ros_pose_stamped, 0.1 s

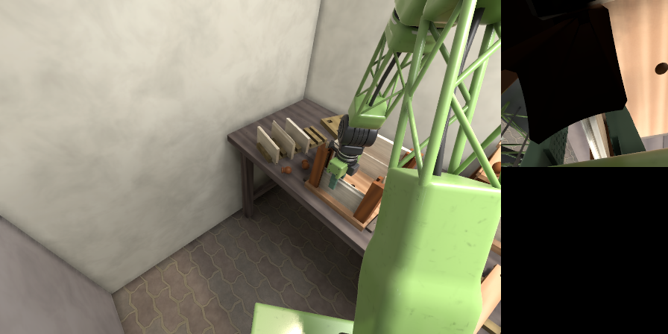R 601 -2 84, 0 0 -100, 75 -66 0, 31. Base. Camera 20 208 723, 69 12 -71, 17 -99 0
pose: {position: {x: 0.6013, y: -0.0019, z: 0.0839}, orientation: {x: -0.911, y: -0.413, z: 0.001, w: 0.001}}
gripper: {position: 0.0313}
base: {forward: 0.0000, left: 0.0000, turn_left: 0.000}

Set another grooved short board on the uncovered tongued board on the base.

pose: {position: {x: 0.6013, y: -0.0019, z: 0.0954}, orientation: {x: -0.911, y: -0.413, z: 0.001, w: 0.001}}
base: {forward: 0.0001, left: 0.0000, turn_left: 0.000}
